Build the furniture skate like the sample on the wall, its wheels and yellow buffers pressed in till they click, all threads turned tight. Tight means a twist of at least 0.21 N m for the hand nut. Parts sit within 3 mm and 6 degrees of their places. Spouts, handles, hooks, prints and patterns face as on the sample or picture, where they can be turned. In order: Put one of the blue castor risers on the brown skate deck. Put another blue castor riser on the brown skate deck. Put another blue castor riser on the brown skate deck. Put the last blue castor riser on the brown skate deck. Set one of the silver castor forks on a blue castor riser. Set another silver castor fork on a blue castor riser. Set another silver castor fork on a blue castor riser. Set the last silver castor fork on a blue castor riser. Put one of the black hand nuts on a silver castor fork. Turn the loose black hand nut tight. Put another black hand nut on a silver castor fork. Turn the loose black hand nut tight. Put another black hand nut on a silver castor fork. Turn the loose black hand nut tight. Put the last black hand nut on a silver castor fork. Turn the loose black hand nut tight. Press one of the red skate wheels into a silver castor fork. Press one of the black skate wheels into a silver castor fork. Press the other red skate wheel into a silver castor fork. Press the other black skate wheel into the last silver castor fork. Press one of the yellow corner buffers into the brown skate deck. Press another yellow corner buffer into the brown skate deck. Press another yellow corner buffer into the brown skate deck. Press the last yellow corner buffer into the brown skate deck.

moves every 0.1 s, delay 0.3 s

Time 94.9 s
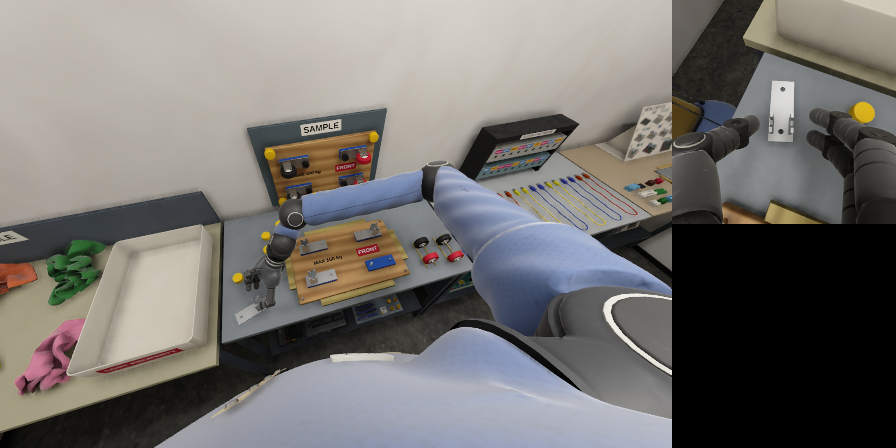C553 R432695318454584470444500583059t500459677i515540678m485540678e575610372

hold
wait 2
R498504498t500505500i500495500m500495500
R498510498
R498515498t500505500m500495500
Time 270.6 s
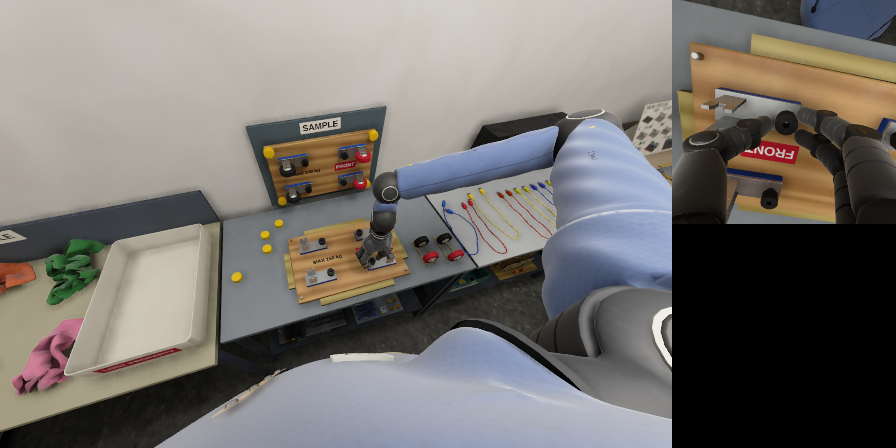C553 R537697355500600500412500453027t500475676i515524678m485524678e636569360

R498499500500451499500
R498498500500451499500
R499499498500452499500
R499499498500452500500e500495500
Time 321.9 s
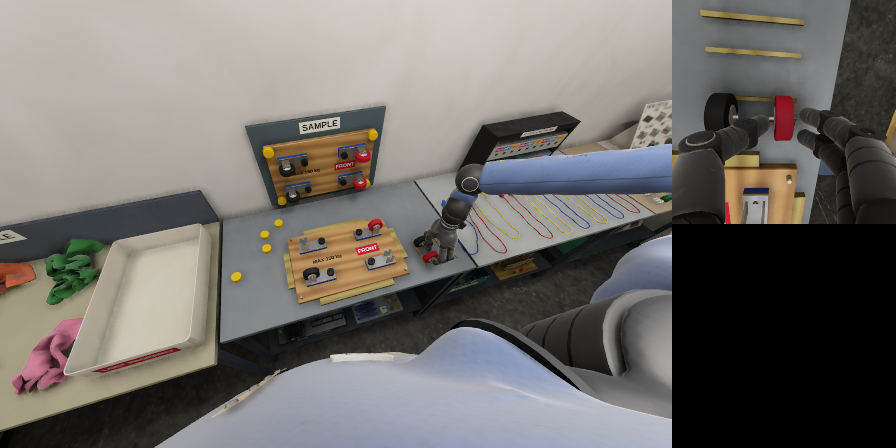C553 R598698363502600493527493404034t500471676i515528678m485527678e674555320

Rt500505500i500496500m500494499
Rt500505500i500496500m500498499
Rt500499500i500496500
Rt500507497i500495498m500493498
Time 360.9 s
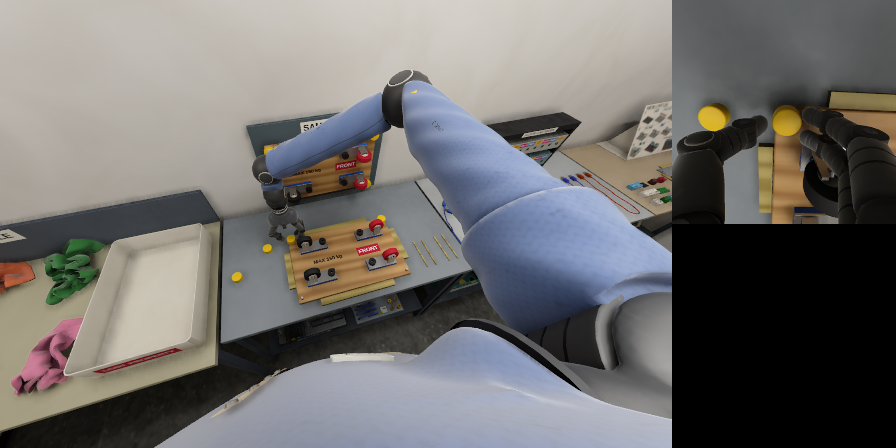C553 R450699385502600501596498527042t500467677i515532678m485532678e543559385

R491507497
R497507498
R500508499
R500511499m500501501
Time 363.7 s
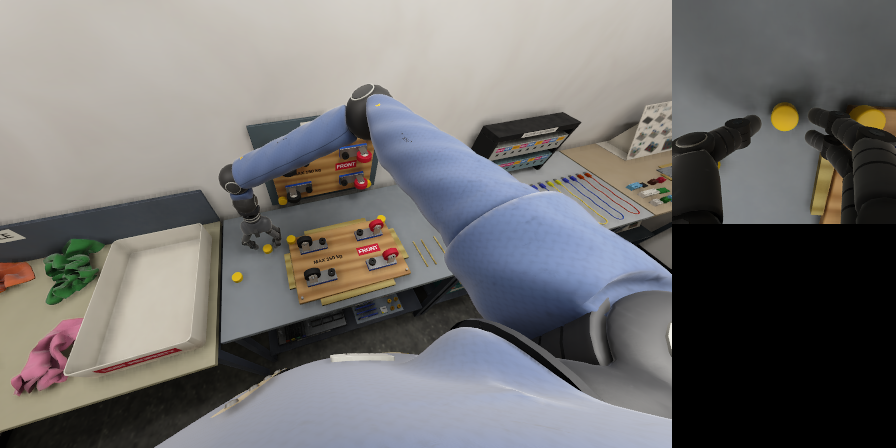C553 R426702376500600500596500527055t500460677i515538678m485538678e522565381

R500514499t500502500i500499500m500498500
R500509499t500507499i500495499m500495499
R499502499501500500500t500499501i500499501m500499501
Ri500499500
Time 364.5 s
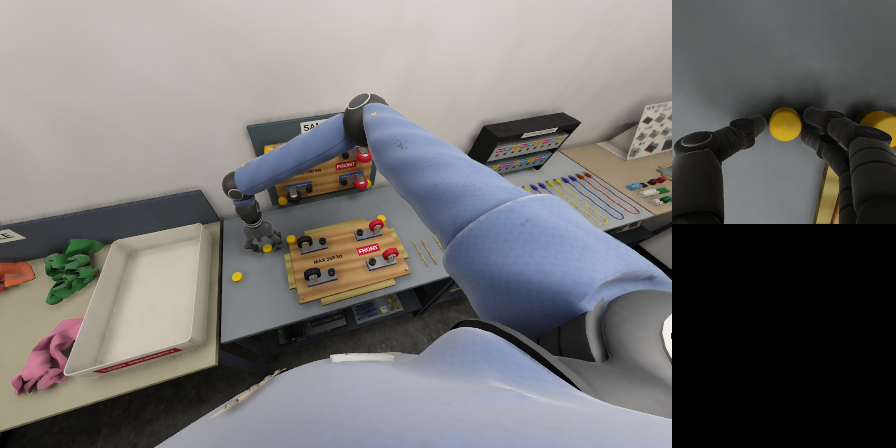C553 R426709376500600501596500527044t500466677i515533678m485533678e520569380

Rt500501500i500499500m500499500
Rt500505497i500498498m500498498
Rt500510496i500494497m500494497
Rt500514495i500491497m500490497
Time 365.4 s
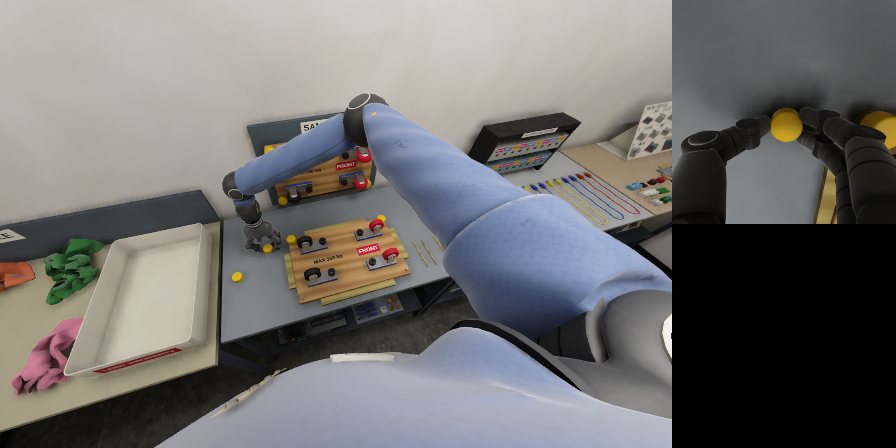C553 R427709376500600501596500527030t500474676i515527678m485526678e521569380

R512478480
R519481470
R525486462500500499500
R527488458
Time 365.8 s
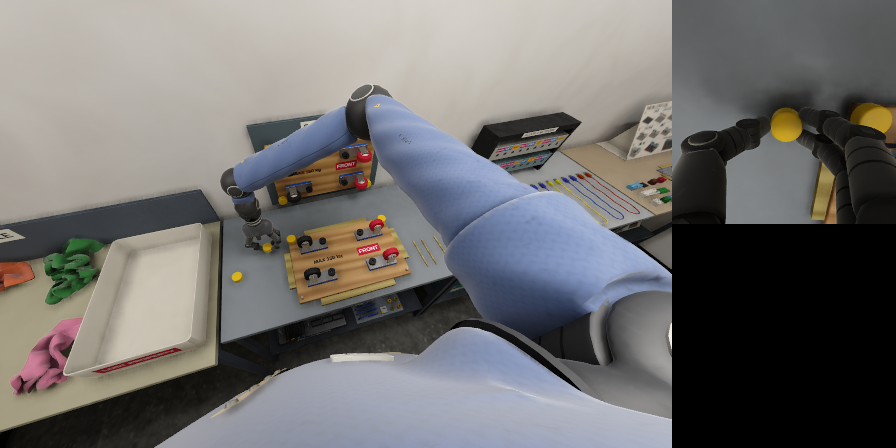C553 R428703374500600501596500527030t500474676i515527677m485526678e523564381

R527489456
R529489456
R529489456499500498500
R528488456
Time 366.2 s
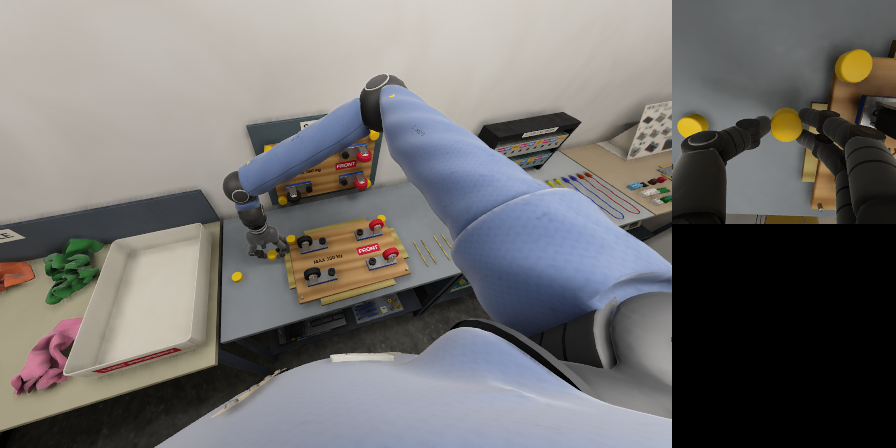C553 R438696359500600501596500527030t500474676i515527677m485526678e530560383

R528489456e506495501
R528489456
R528490456
R526498458
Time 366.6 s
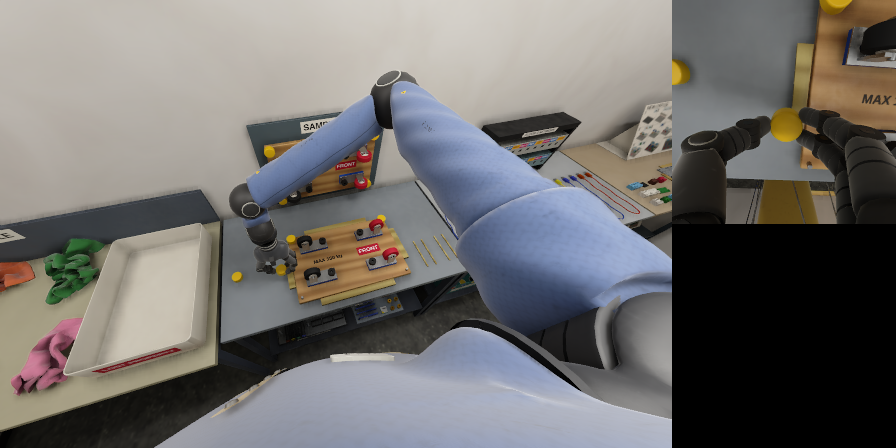C553 R451691340501600501596499527030t500474676i515527677m485526678e536559384

R523507464
R514514477
R505516490500500499500
R501511496
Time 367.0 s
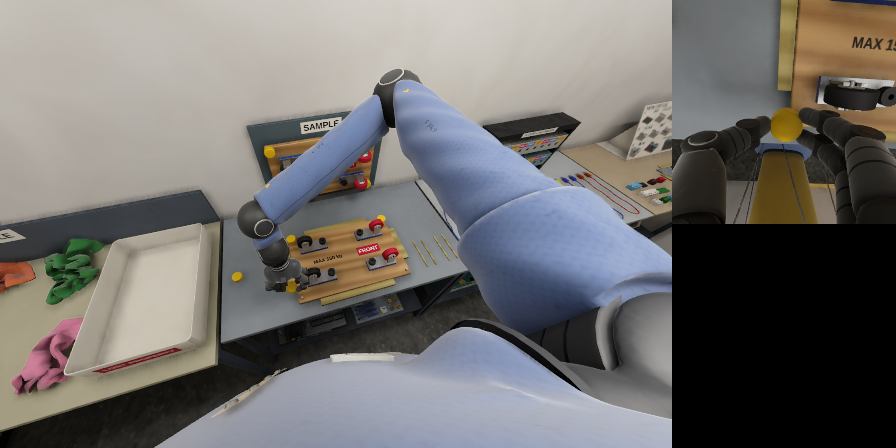C553 R463688322501600501596499527030t500474676i515527677m485526678e537559385

hold
R499499499
hold
R499500500
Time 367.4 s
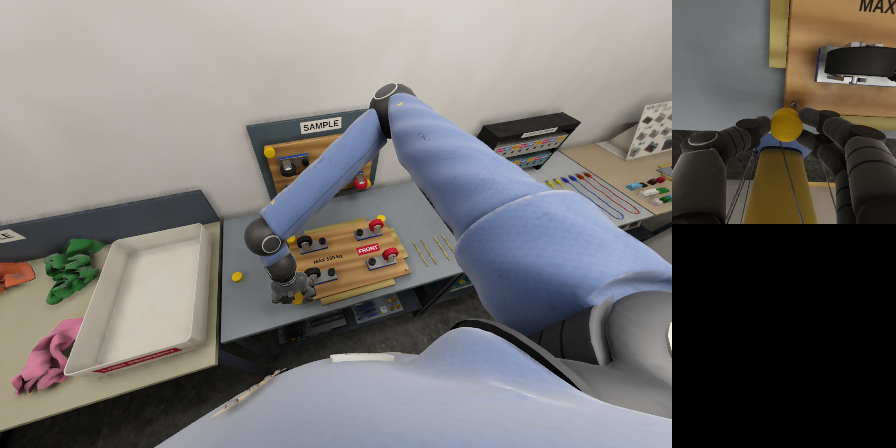C553 R467694316502600501596498527030t500474676i515527677m485526678e536565384

R501503503
R503507506
R504509508
R504509508
R502507506
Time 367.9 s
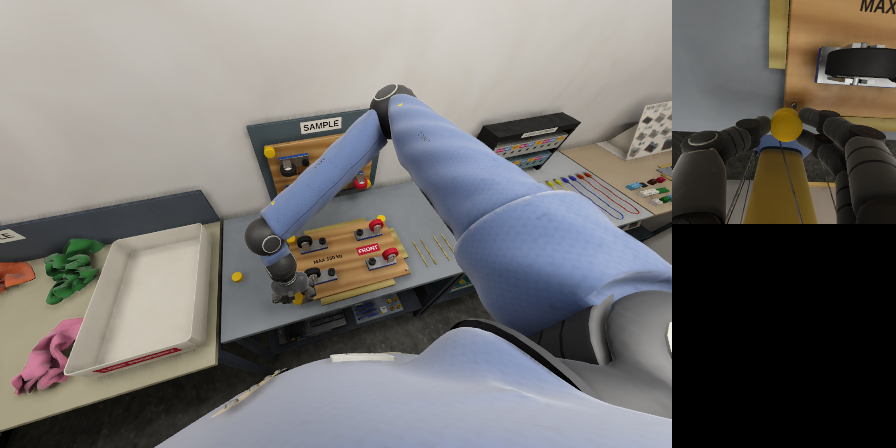C553 R468695317502600501596498527030t500474676i515527677m485526678e536566384

R501505503500500500500
R500503501
R500502500
R499503499
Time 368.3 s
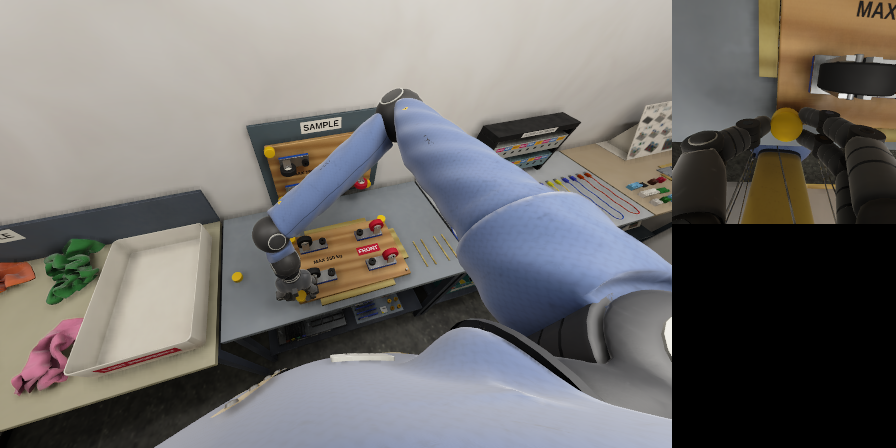C553 R469699320502600501596498527030t500474676i515527677m485526678e540568384

R499505499
R499507499
R500506499
R500503499e501500500
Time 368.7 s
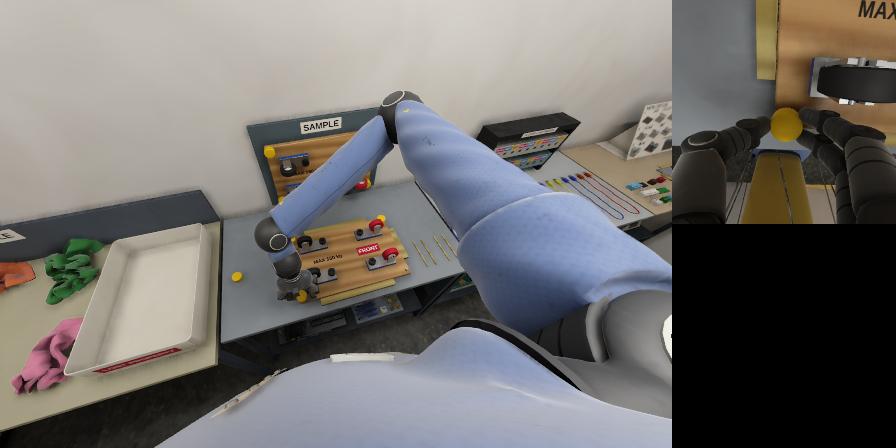C553 R469701321502600501596498527030t500474676i515527677m485526678e541570384

hold
R499499499
hold
Rt500509497i500493498m500492498
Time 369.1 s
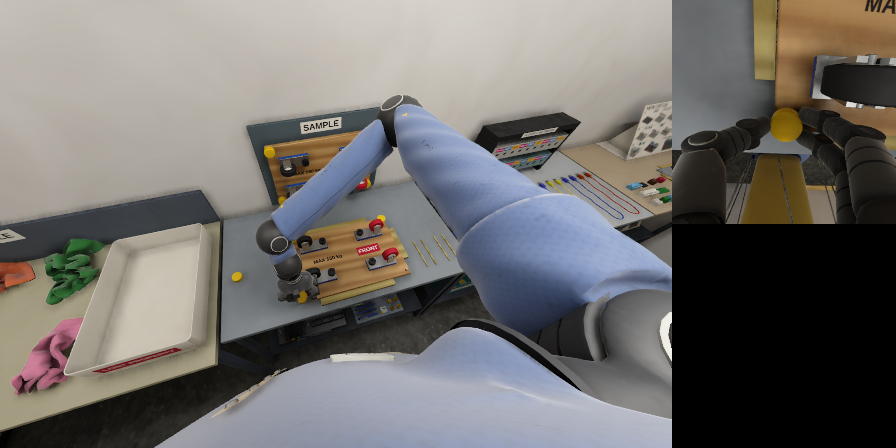C553 R469704321502600501596498527030t500474676i515527677m485526678e541571384

R499500499t500503499i500497499m500497499
Rt500499500i500501500m500501500
Rt500498500i500502500m500502500
R499498499t500497500i500503500m500503500
R499490499t500496500i500504500m500504500
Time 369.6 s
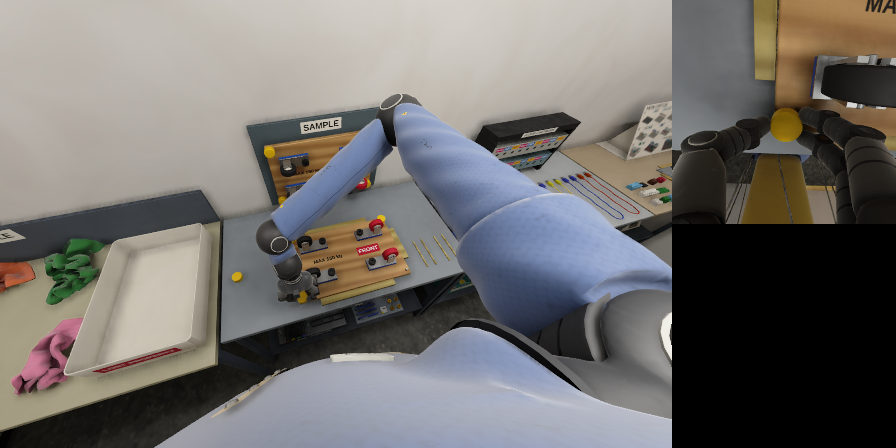C553 R469704321502600501596498527031t500473676i515527677m485526678e541571384

R498482498t500494500i500505500m500505500
R490482496i500503500
R483488493499500501500
R481497493
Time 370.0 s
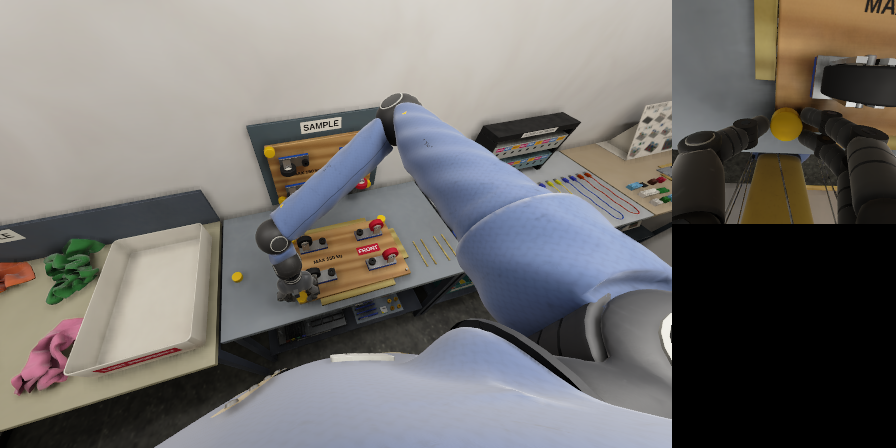C553 R469702321502600501596498527037t500470676i515530678m485530678e541570384

R485504495
R491507497
R497508498
R500508499i500501501
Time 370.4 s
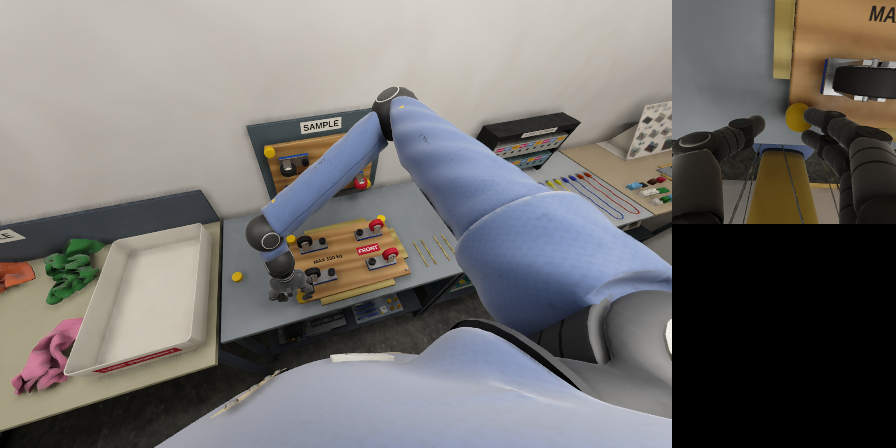C553 R464697319501600500596499527045t500465676i515533678m485533678e536567384

R500512499
R499514499m500501502
R498516499
R499517499499500503500i500503503
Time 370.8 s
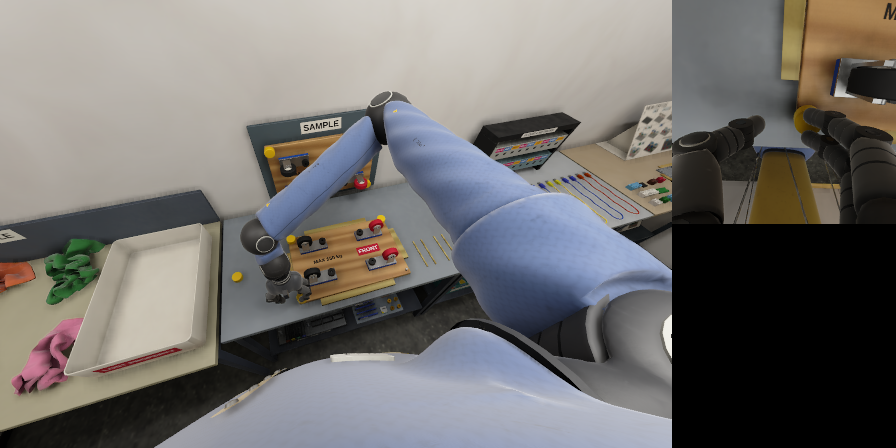C553 R462700319502600500596498527044t500465676i515532677m485533677e533569384

Rm500502504
Ri500503504
Ri500504505
R498514499t500495501i500510505m500508505
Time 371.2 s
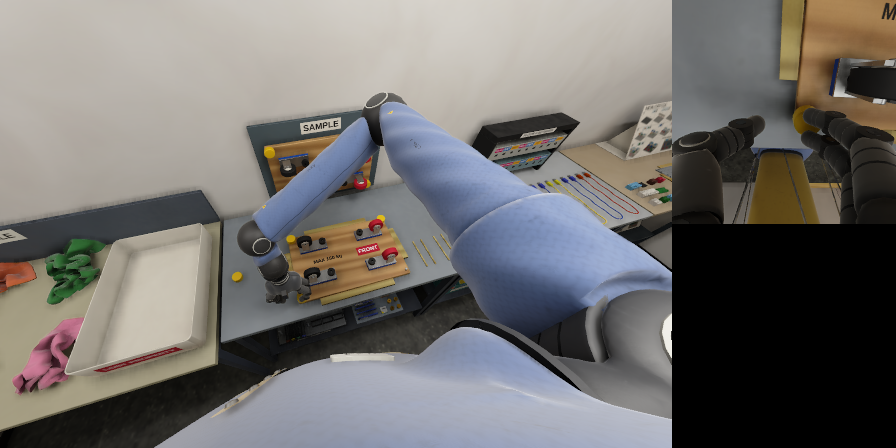C552 R462700320504600501596496527044t500465676i515532676m485533676e531570384

R498504499i500511505m500510505
R497493499i500512504m500510504
R490485504t500498500i500512503m500510503
R478480508i500504500m500503500e501485502
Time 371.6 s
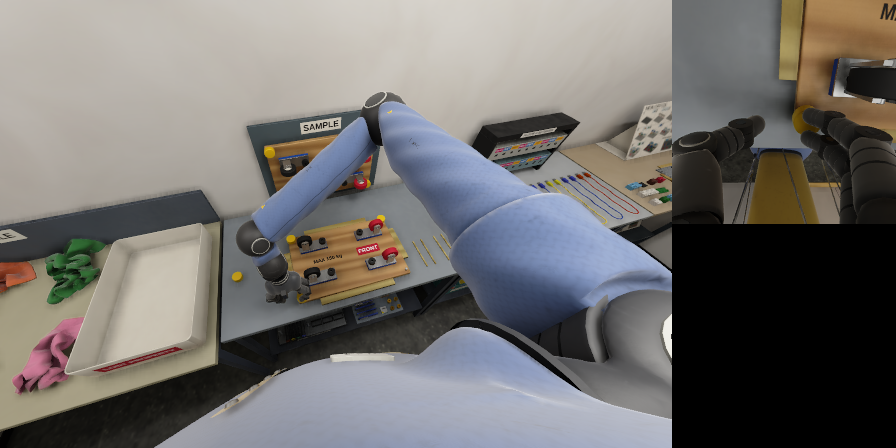C552 R462700320505600501596495527045t500465676i515532677m485533677e530569384

R465484512i500497498m500498498e486485499
R454492516i500495497m500496497
R451499518i500496498m500497498
R451503518i500498499
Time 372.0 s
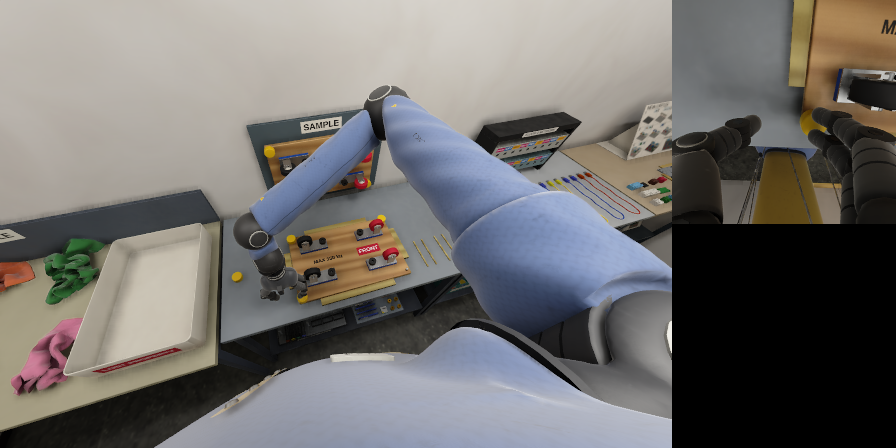C553 R457695320501600500596499527060t500460677i515544681m485543681e531565383

R452505519
R452505519
R452505518
R452506517
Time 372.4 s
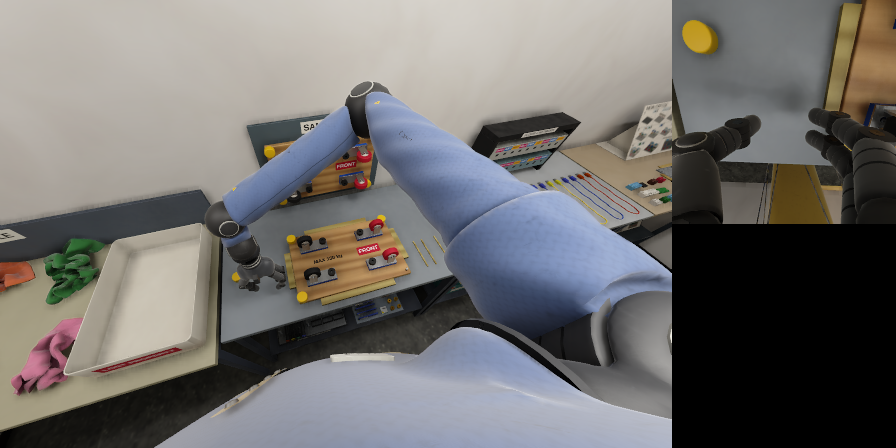C553 R437694329501600499596499527056t500460677i515539678m485539678e519564381

R454508517
R459510515
R470511511
R482510506
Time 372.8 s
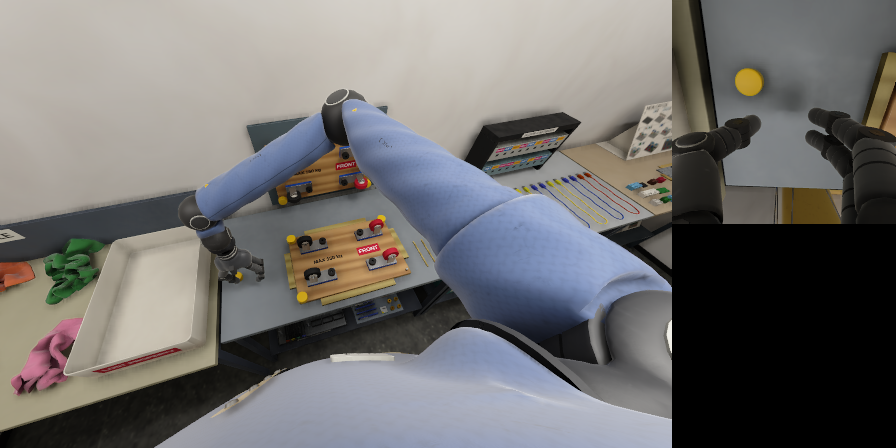C553 R416697337501600499596499527056t500460677i515539678m485539678e505566376

R493505503
hold
R501499499
hold
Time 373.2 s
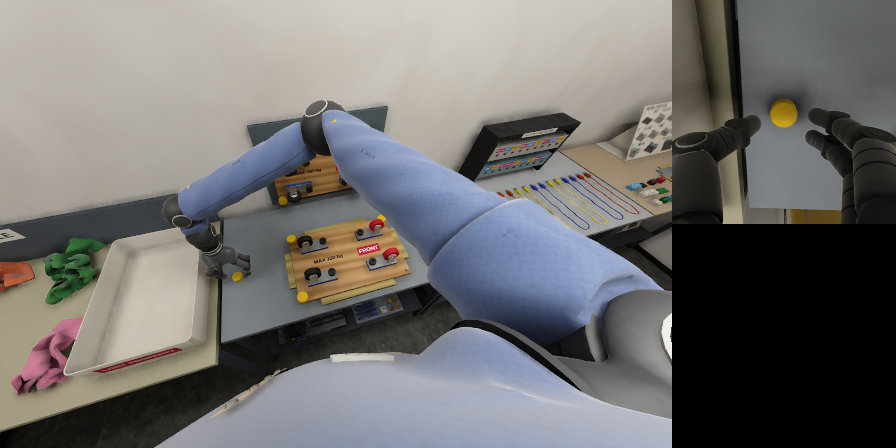C553 R403701343501600499596499527056t500460677i515539678m485539678e496569371

hold
hold
hold
R501500499
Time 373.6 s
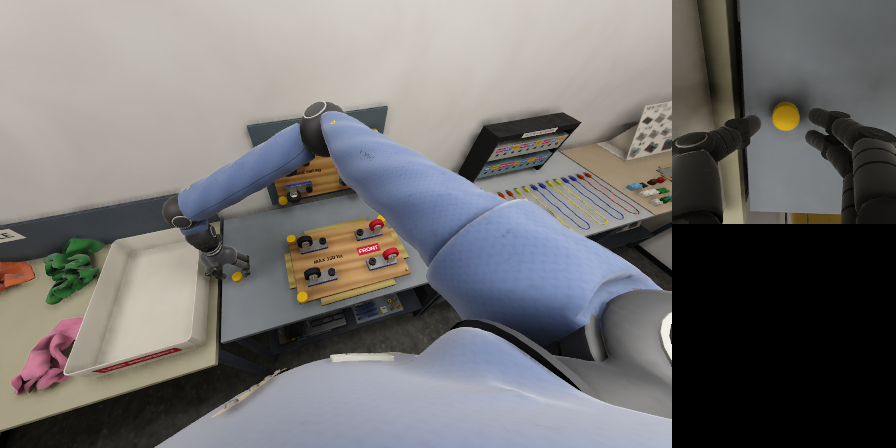C553 R402702343500600500596500527056t500460677i515539678m485539678e495569371

hold
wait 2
R500505500501500500500t500505500i500495500m500495500
R500511500
R500514499t500501500i500499500m500499500
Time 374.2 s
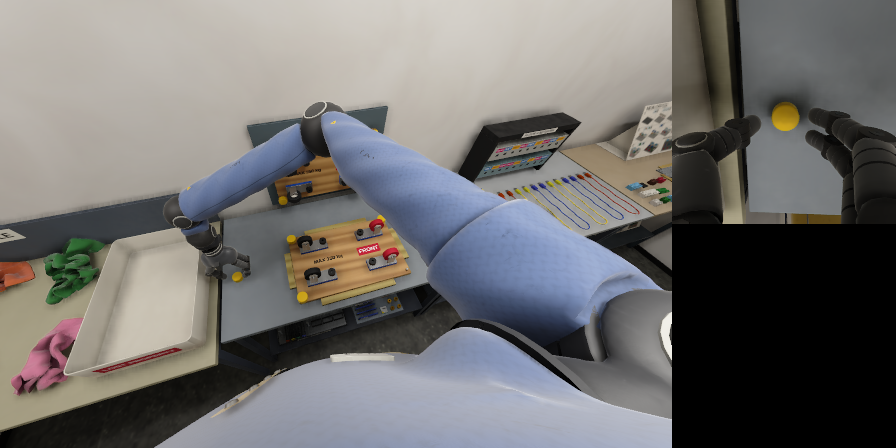C553 R402702343500600500596500527056t500460677i515539678m485539678e496569371

R500513499t500505499i500496499m500496499
R500508499t500501500i500498500m500498500
Ri500498500
hold
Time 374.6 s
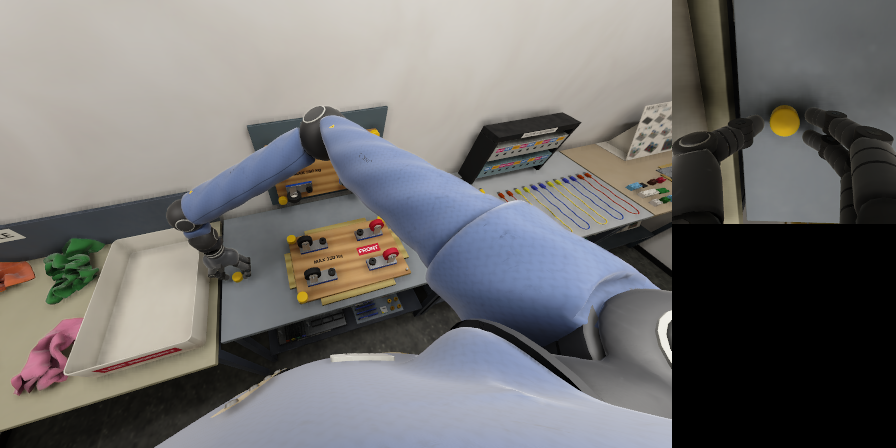C553 R403706343500600500596499527048t500464677i515535678m485535678e495572370

hold
Rt500504500i500496500m500496500
Rt500512500i500488500m500488500
Rt500512500m500488500
R500500499t500503500i500498500m500498500
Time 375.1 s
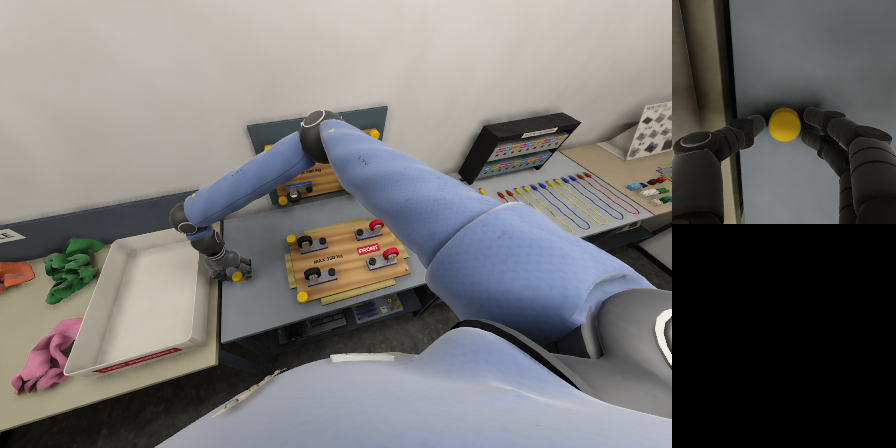C553 R403708343500600500596500527045t500465677i515533678m485533678e495574370

R500500499t500506497i500497498m500496498
Rt500512495i500493497m500492497
Rt500513495i500490497m500490497
Rt500513496i500489497m500489497
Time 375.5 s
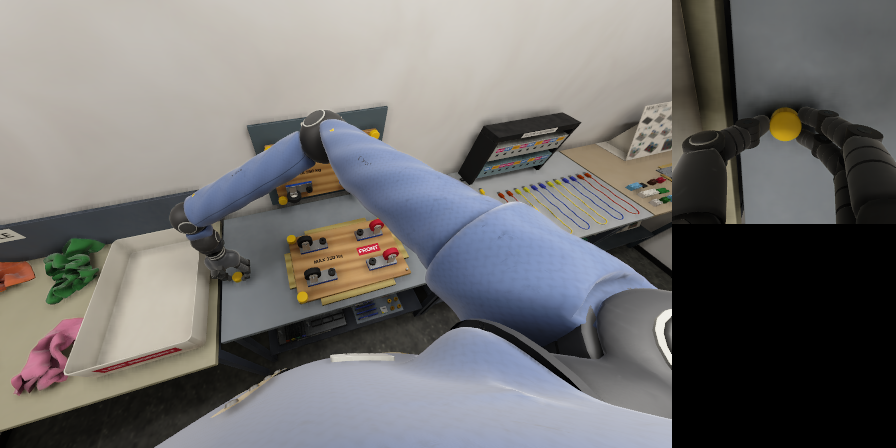C553 R403708343500600500596500527032t500472677i515527679m485527679e495573370

R500498499
R500492499
R500483499
R500472499
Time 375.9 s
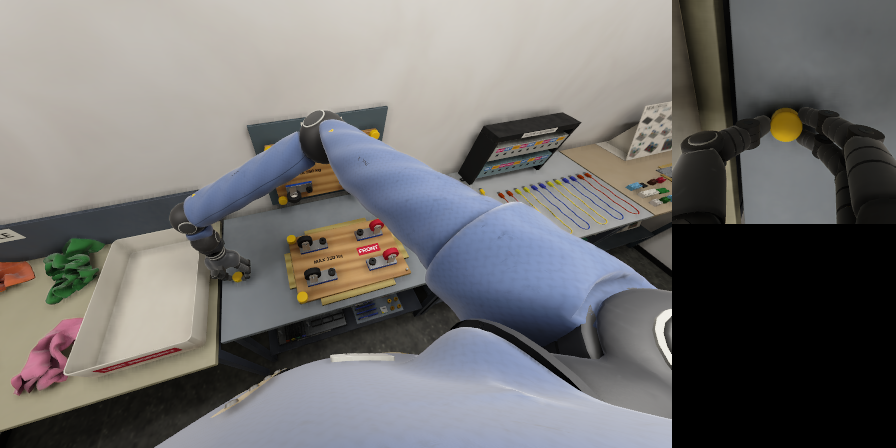C553 R403708343500600500596500527030t500474676i515526678m485526678e495574370

R501463498
R506456499
R512451499e515466510
R523453499
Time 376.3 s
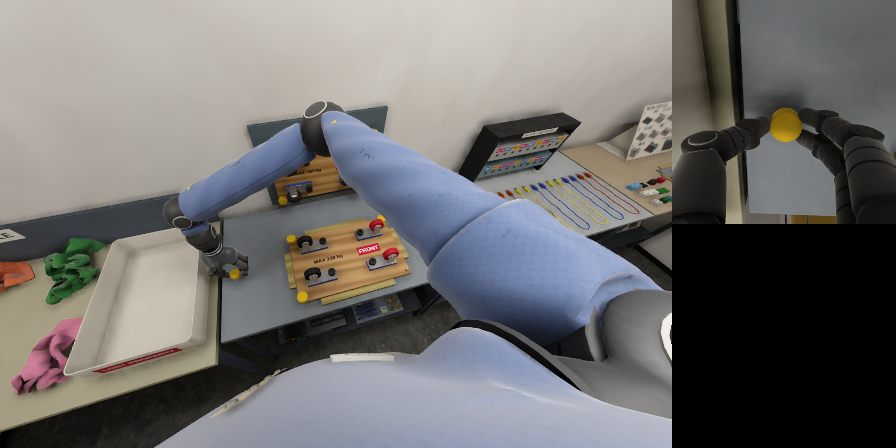C553 R403700343500600501596500527030t500473676i515526678m485526678e496569371

R534458499
R544470500e537467515
R551481500e538464513
R554492500e541477512
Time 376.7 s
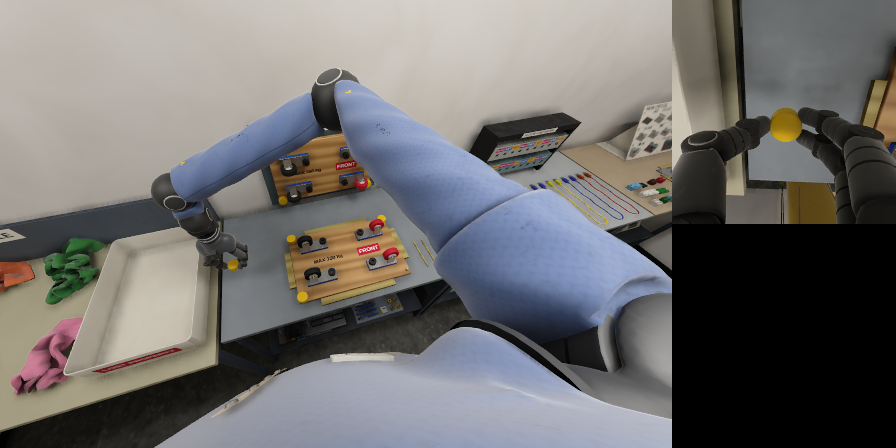C553 R410680343500600501596500527030t500473676i515526678m485526678e503555375

R555500500
R555504500
R555503501
R555505500
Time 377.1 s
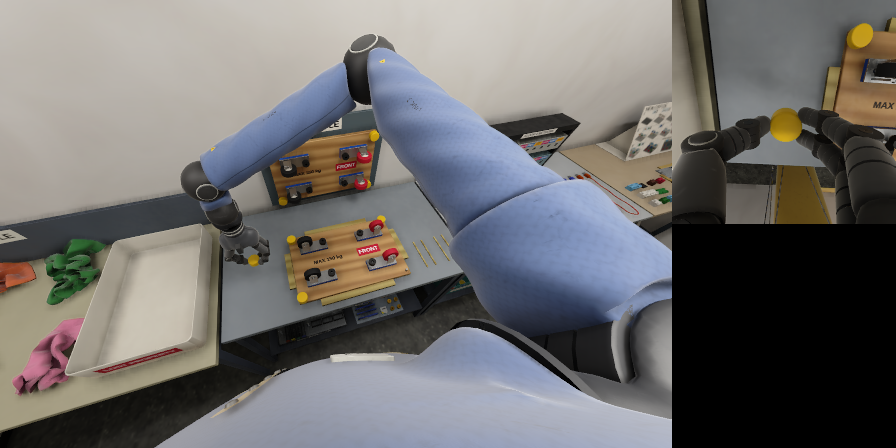C553 R432674343500600501596500527030t500473676i515526678m485526678e519542381

R555505499
R554504499e547498503
R554504500e552506501
R554504500e556512499
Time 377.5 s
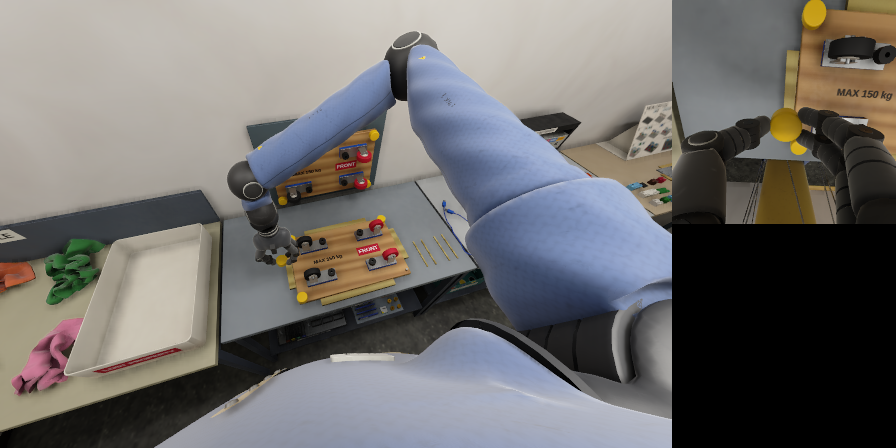C553 R456676344499600501596500527030t500473676i515526678m485526678e540543385

R555504500500500499500
R554503500
R554504499
R554504499
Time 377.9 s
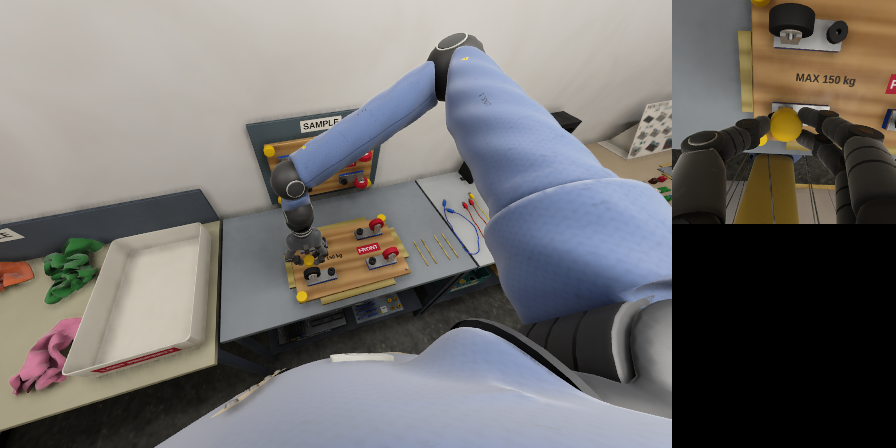C553 R480676344500600501596500527030t500473676i515526678m485526678e564544386

R554504500e558501486
R555504500500500498500e558500483
R554504500e560500479
R554505500e564502475
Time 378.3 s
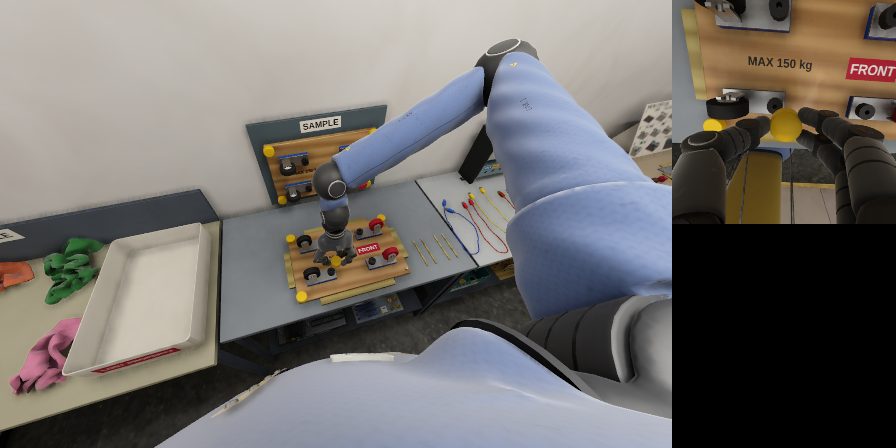C553 R504679344500600501596500527030t500473676i515526678m485526678e589545382

R554503500e565502470
R555503499e564502466
R555505499e563504462
R554505500e562503458
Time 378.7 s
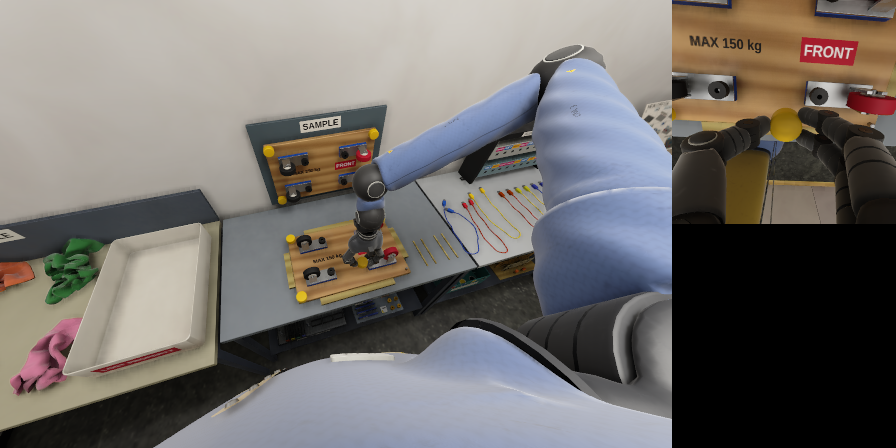C553 R528682345501600501596499527030t500473676i515526678m485526678e614547373

R553508500500500499500e558504455
R550513500e552508456
R544517499
R530518499e530517469
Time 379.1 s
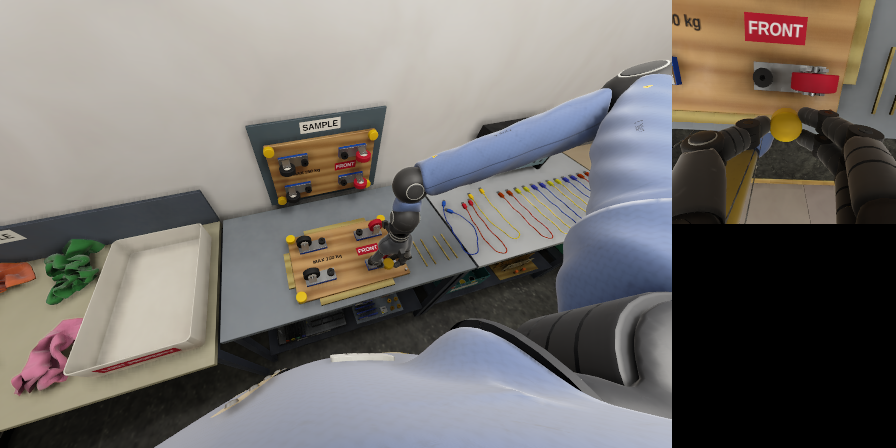C553 R551685345501600501596499527030t500473676i515526678m485526678e641547357

R516517499e518519479
R505510500e509514489
Re503505495
hold
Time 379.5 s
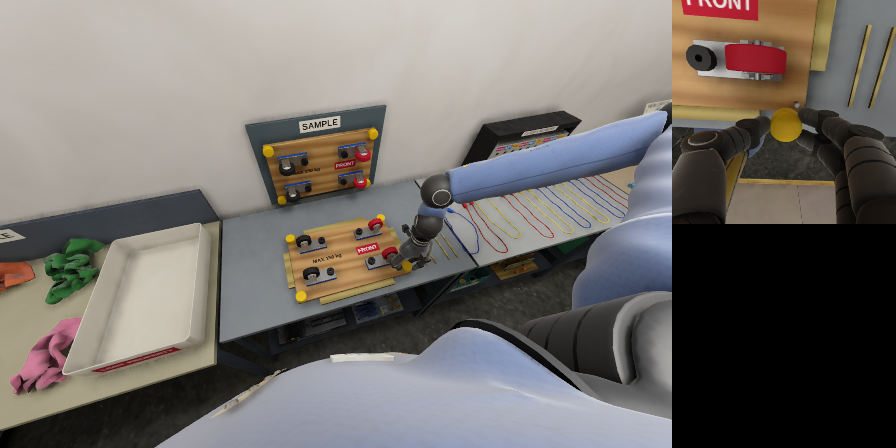C553 R567691345501600500596499527030t500473676i515526678m485526678e659549341

hold
hold
hold
R499498499
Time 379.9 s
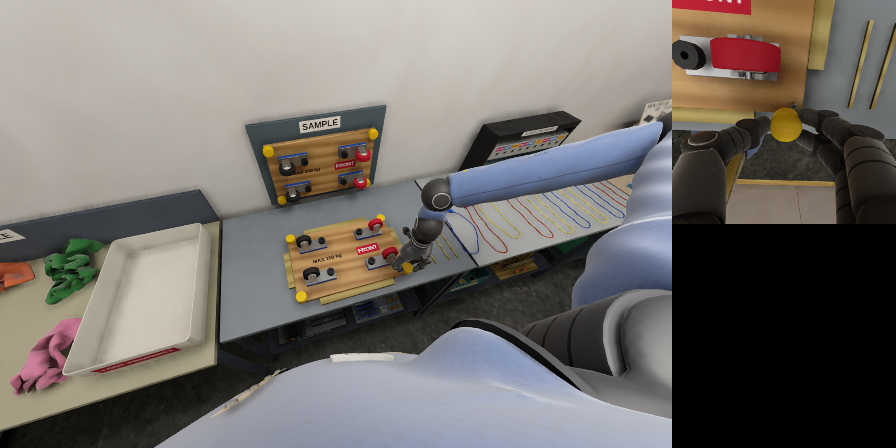C553 R568694345502600501596498527030t500473676i515526678m485526678e661554339

R498498499
hold
hold
hold
R501502502
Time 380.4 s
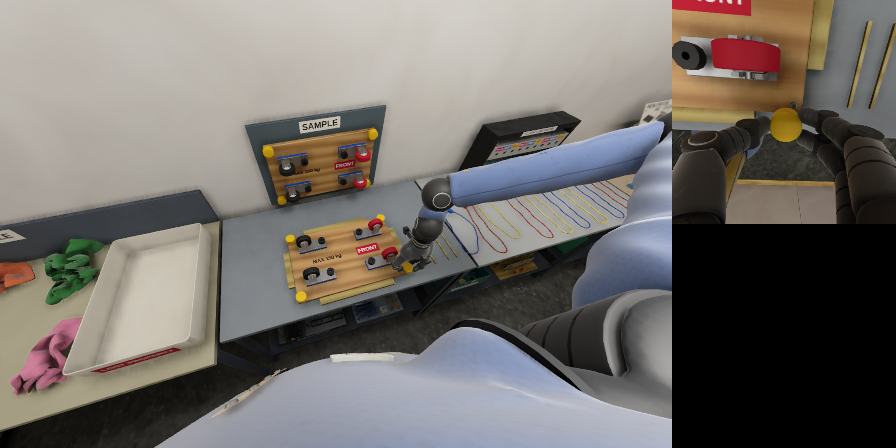C553 R568693345502600501596498527030t500473676i515526678m485526678e661554339

R503507505e504509493
R503509507500501499500e505513494
R503509506e506512494
R502507505
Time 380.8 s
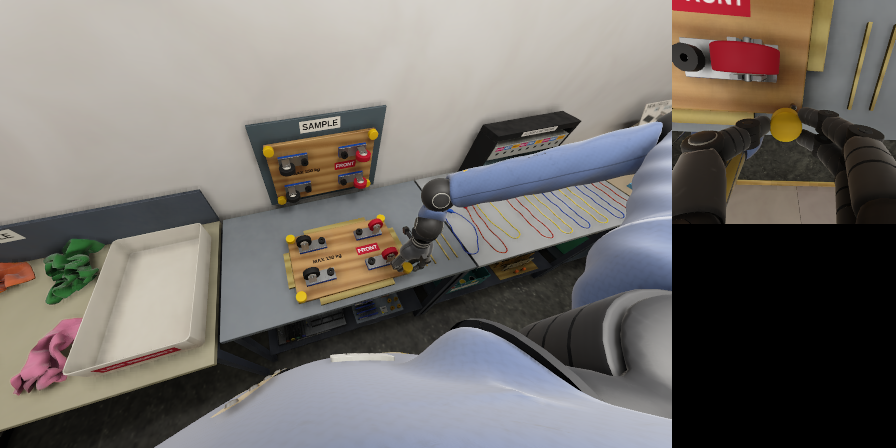C553 R569695347502600501596498527030t500473676i515526678m485526678e661555339

R501504503
R500502501
R500501499
R499503499
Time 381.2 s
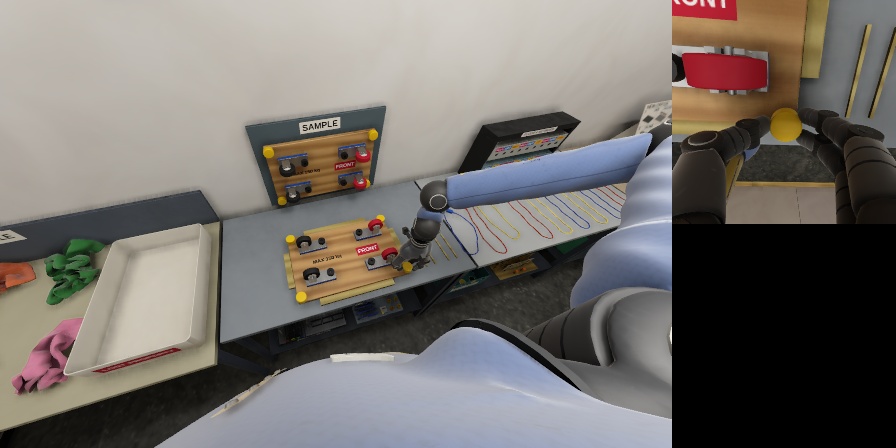C553 R570699349503600500596497526030t500473676i515526678m485526678e661560338

R499505499
R499506499
R500506499
hold
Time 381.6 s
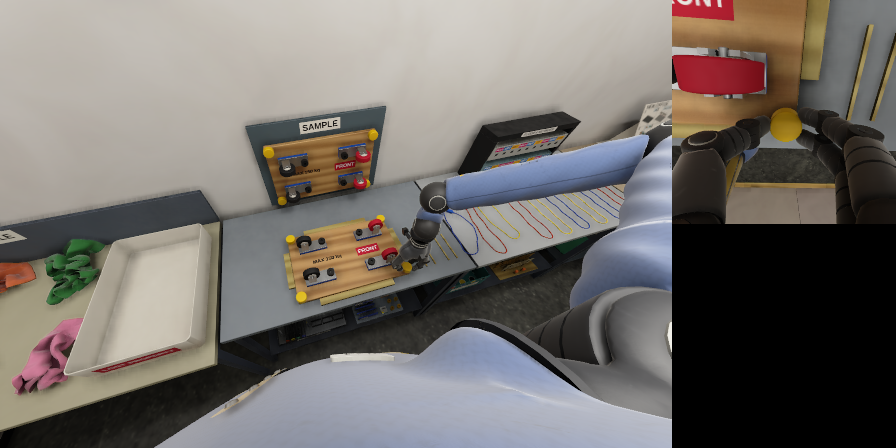C553 R570701350502600501596497527030t500473676i515526678m485526678e661561338

hold
hold
R499499499t500506498i500495498m500494498
R499500499t500499500i500499500m500499500
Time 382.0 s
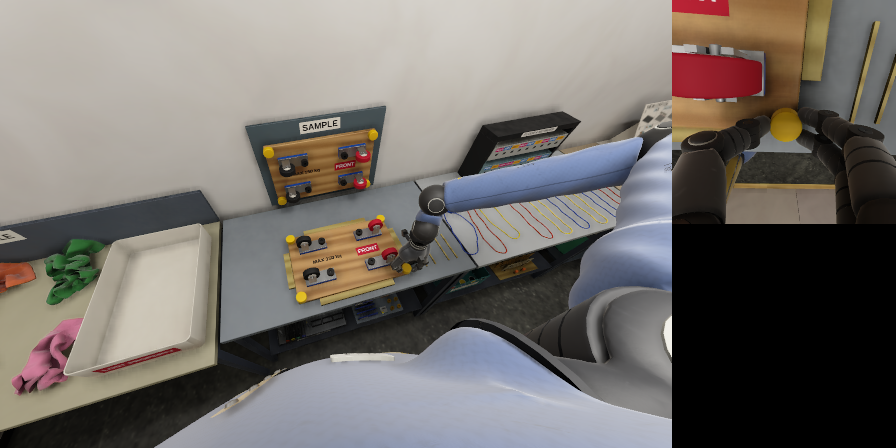C553 R570703350503600501596497527030t500473676i515526678m485526678e661562339

Rt500498500i500502500m500502500
R499497499t500498500i500503500m500503500
R499489498t500497500i500504500m500504500
R497481498t500494500i500506500m500506500
R489482496500500501500t500495500
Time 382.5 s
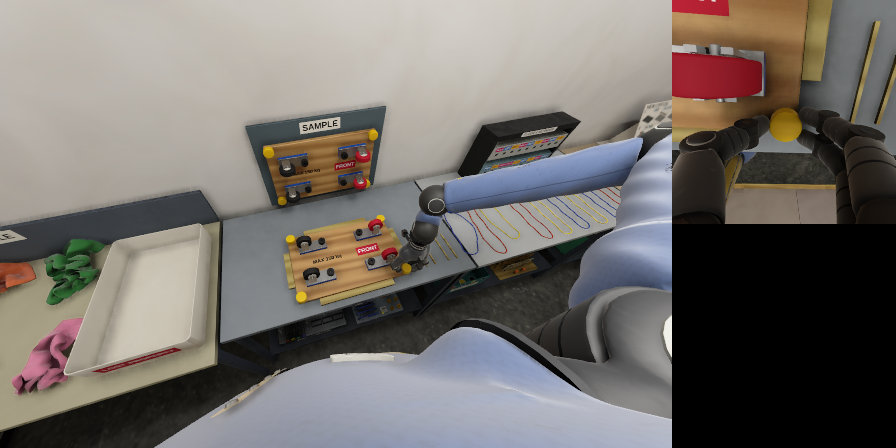C553 R570704350502600501596497527033t500471676i515527678m485527678e661562339

R481488494500500502500m500503500
R481497494e493499510
R485504495499500501500
R491507497
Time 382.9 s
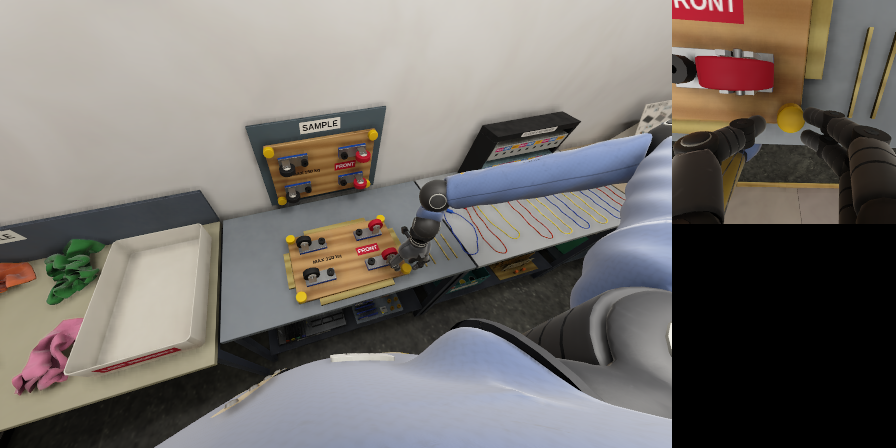C553 R567698349501600501596499526044t500466676i515533678m485533678e661560338

R497507498
R499508498
R499512498i500500501
R500514498
